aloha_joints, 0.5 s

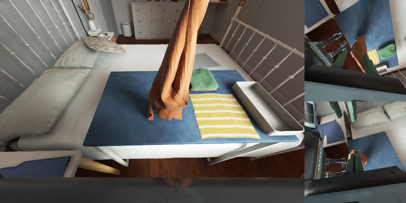R joints 127 29 -38 92 -65 100 -11, 455 -95 1230, -1 72 -69, 100 0 -1, 3. L joints 169 8 -91 60 -49 116 113, 451 48 1259, 0 0 -100, 79 -61 0, 50. Torso joints 337. Base. Head 0 52. Camera 212 0 1231, 62 0 -78, 0 -100 0
[2.953, 0.145, -1.595, 1.049, -0.858, 2.029, 1.978, 0.45, 2.219, 0.513, -0.655, 1.607, -1.127, 1.738, -0.193, 0.02, 0.337, 0.000, 0.000, 0.000, 0.000, 0.899]

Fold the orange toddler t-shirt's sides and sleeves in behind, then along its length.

[2.955, 0.192, -1.584, 1.109, -0.888, 2.030, 1.817, 0.45, 2.227, 0.509, -0.659, 1.600, -1.127, 1.746, -0.193, 0.03, 0.337, 0.000, 0.000, 0.000, 0.000, 0.899]
